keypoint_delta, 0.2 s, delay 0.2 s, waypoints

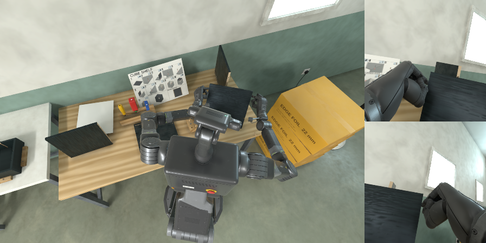R 464 1047 813, -27 40 88, 29 -83 47, 0, tips 21 44 80, 17 50 125, 6 43 75, -10 40 66, -22 39 60. L 164 1048 884, 66 38 65, 38 58 -72, 0, tips 21 -44 80, 16 -53 126, 6 -44 74, -10 -40 67, -22 -39 59. Base. Camera 2033, -1 86 51, 100 2 0

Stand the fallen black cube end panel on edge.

R485489465497490504496489503t500500500i501501499m500500500r500500500l500500500 L499485464504487501504486500t500500500i501510496m500501501r500500500l500500500 B500500500
